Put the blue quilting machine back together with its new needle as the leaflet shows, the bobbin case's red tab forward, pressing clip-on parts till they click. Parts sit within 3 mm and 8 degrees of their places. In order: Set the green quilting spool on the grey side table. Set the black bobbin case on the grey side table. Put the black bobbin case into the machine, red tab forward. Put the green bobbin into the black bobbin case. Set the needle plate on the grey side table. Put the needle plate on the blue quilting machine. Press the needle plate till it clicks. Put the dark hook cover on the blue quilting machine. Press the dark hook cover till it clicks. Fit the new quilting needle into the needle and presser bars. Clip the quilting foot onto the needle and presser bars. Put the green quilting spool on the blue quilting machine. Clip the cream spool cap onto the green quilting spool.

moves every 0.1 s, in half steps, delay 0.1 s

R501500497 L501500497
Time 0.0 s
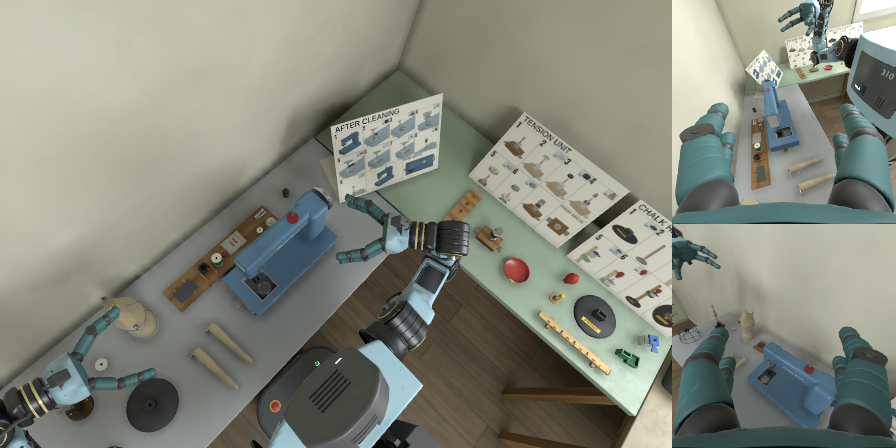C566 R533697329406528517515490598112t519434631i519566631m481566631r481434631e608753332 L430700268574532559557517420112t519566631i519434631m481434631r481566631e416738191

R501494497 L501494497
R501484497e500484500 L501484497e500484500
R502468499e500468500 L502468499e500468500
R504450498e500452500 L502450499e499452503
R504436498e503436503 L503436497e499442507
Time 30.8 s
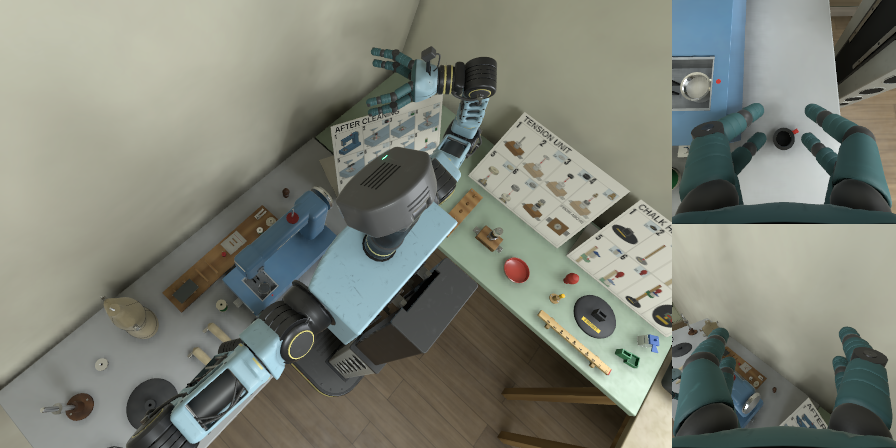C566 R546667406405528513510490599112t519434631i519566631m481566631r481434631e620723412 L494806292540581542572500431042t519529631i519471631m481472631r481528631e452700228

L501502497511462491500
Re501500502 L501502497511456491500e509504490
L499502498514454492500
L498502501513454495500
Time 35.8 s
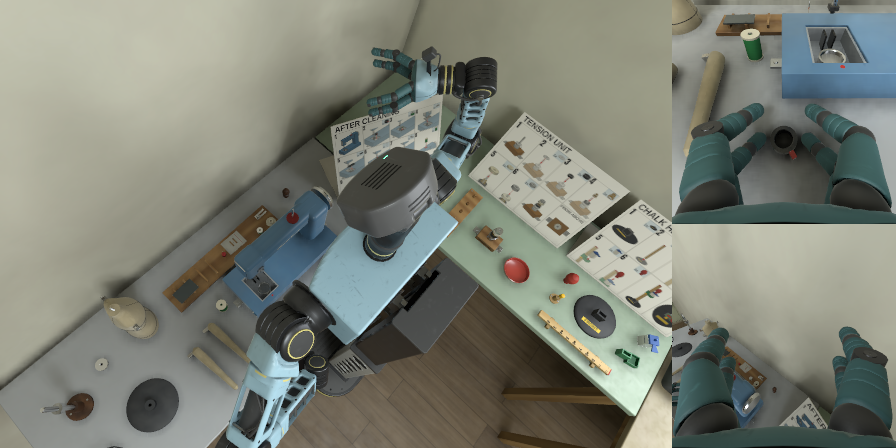C566 R546667405405528513510490599112t519434631i519566631m481566631r481434631e620723412 L490813291441557557570500572042t519529631i519471631m481472631r481528631e482731218

Lt500495500i500505500m500504500
Lt500496500i500505500m500504500r500496500
Lt500496500i500504500m500504500r500496500
Lt500496500m500504500
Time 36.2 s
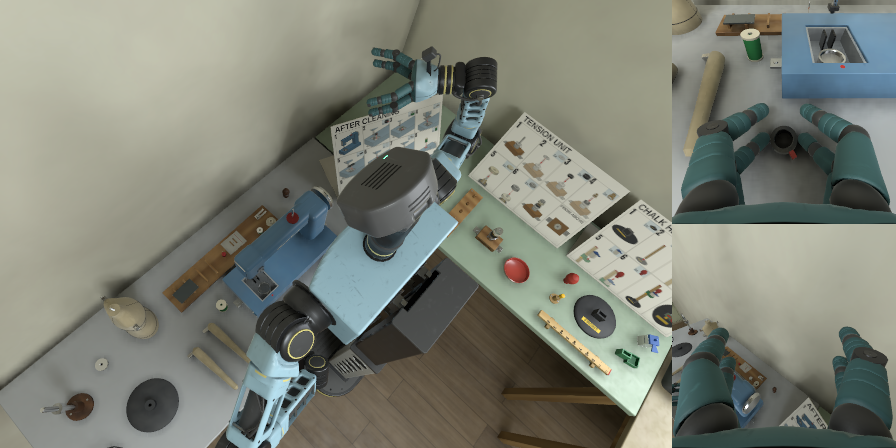C566 R546667405405528513510490599112t519434631i519566631m481566631r481434631e620723412 L490813290441557557570500572030t519524631i519477631m481476631r481524631e482731218

Li500504499m500504499r500496499
Lt500489496i500518493m500518494r500482494
Lt500481492i500530485m500531486r500469486
Lt500482492i500529485m500533484r500468485
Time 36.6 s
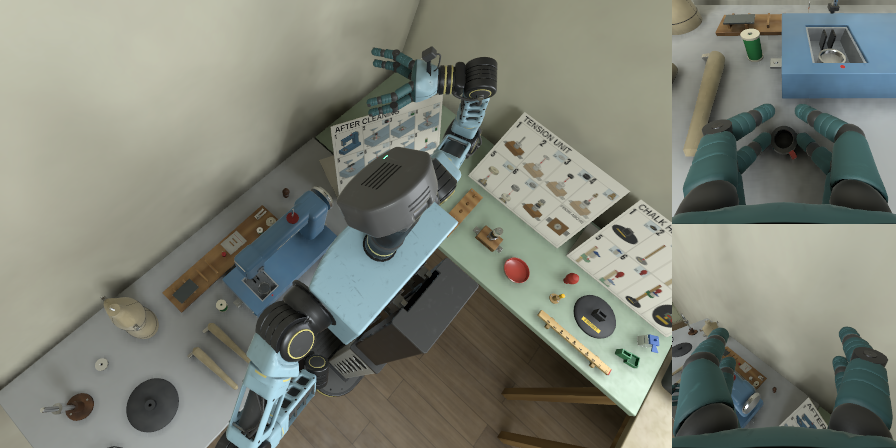C566 R546667405405528513510490599112t519434631i519566631m481566631r481434631e620723412 L490813290441557557570500572003t519512627i519493626m481479631r481521630e482731218

L500496500t500508504i500487505m500501501r500499501
L500488500r500499501
L500474500t500510504r500498501
L500456500m500503500r500496500
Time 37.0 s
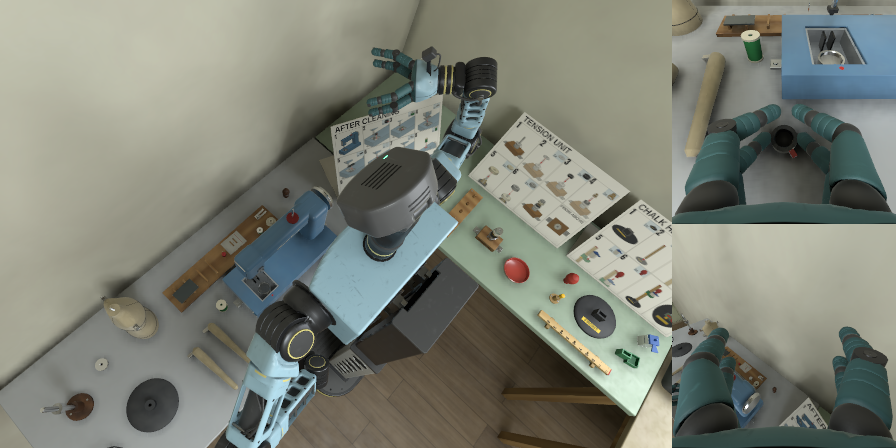C566 R546667405405528513510490599112t519434631i519566631m481566631r481434631e620723412 L490811291441557557570500572019t519519631i519484630m481477632r481523632e482731218

L499454498
L498466501502500499500m500504499r500495499
Lm500505499
Lr500495499
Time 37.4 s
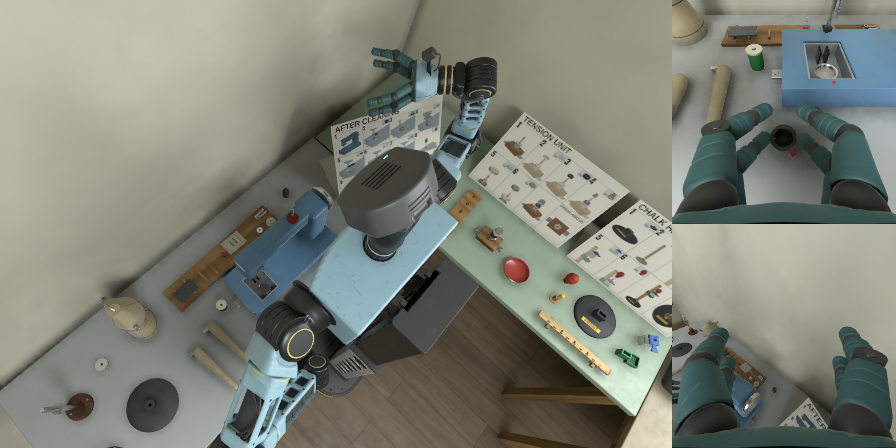C566 R546667405405528513510490599112t519434631i519566631m481566631r481434631e620723412 L490806291441558557570500572023t519520631i519480631m481477632r481522632e479728217

Lm500506498
Lr500494498
L500498500m500507498
L497486514500508500500r500493498
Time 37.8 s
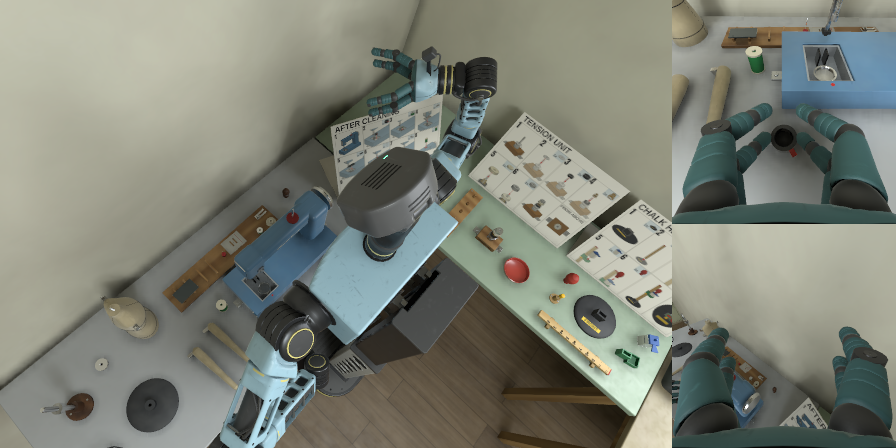C566 R546667405405528513510490599112t519434631i519566631m481566631r481434631e620723412 L490805291441557557570500572024t519520631i519480631m481478632r481522632e479727217

L494470533500518500500m500507498
L488454557500530500500r500493498
L483446576501538502500m500508498r500492498
L479446591503544501500
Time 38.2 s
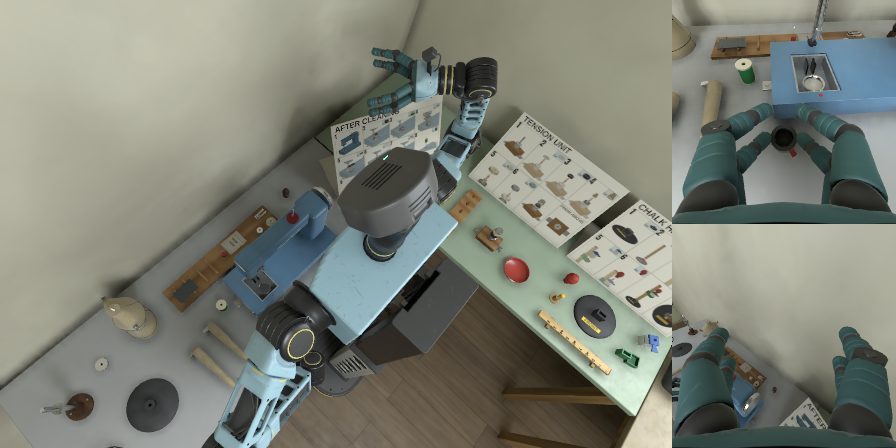C566 R546667405405528513510490599112t519434631i519566631m481566631r481434631e620723412 L490801296447558563577500564024t519520631i519480631m481478632r481522632e476725217

L473454599503546501500m500508497
L473474599502546499500m500509497r500491497
L473496593502542499500
L476516574500538500500
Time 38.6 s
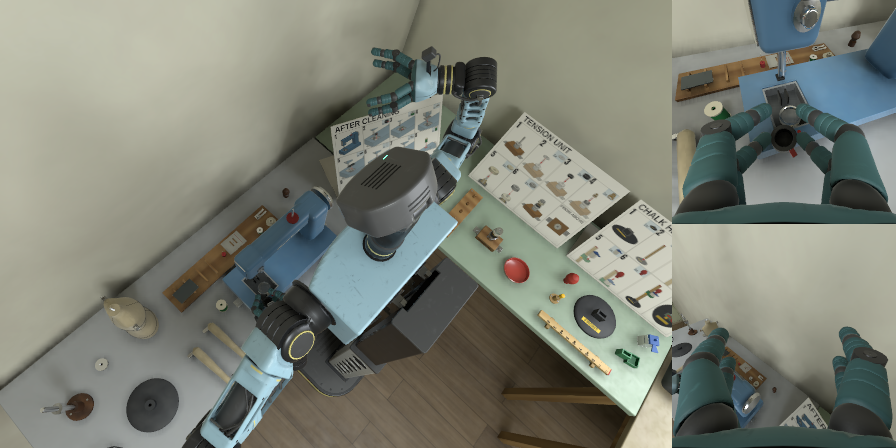C566 R546667406405528513510490599112t519434631i519566631m481566631r481434631e620723412 L485795314466557575591500541024t519520631i519480631m481478631r481522632e467722221

L481526555500530500500m500509497r500490497
L489524532500520500500m500510497
hold
Lr500489497
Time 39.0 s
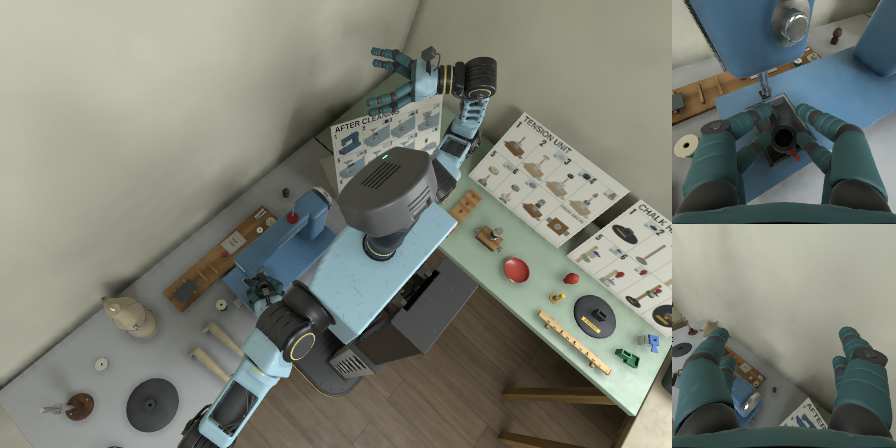C566 R546667406405528513510490599112t519434631i519566631m481566631r481434631e620723412 L483798321476557578596500529024t519520631i519480631m481478631r481522631e465724223

hold
L500500500m500511497
Lr500488496
hold
Lm500512497
Lr500488496
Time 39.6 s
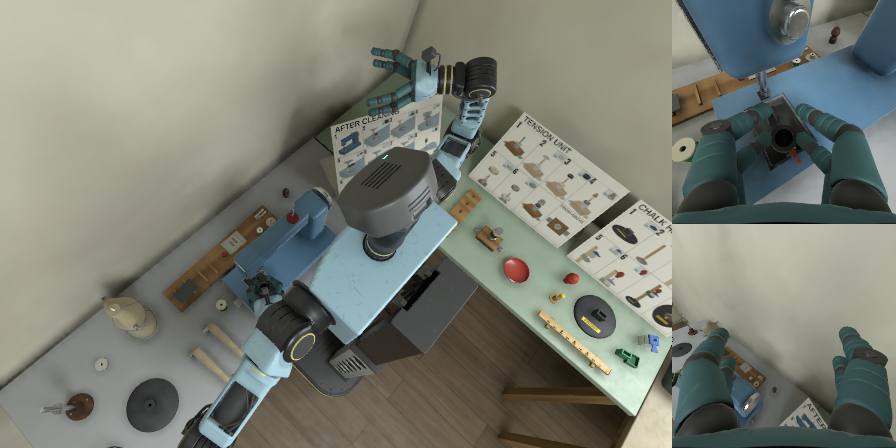C566 R546667406405528513510490599112t519434631i519566631m481566631r481434631e620723412 L483798321476557579596500529024t519520631i519480631m481478631r481521631e465724223

hold
Lm500513497r500487496
L499506503
L498516512499502498500
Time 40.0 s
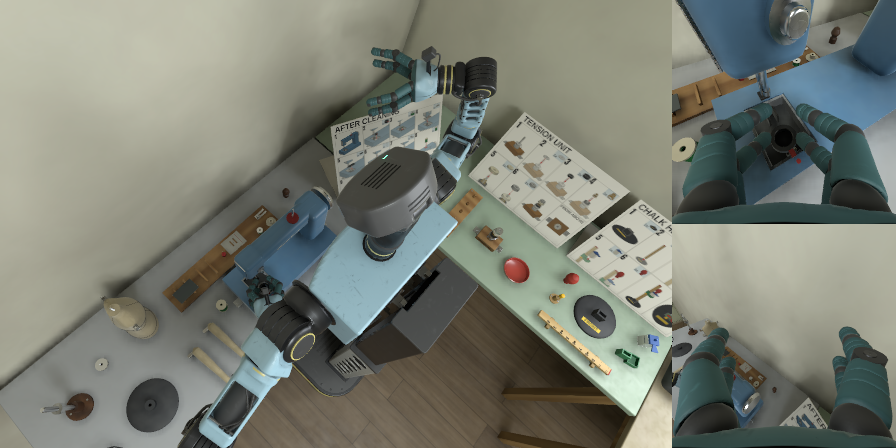C566 R546667406405528513510490599112t519434631i519566631m481566631r481434631e620723412 L483798321476557579596500529024t519520631i519480631m481478631r481521631e465724223

L496524517m500514496
L496526512
L498522505r500486496
L500520500m500514495
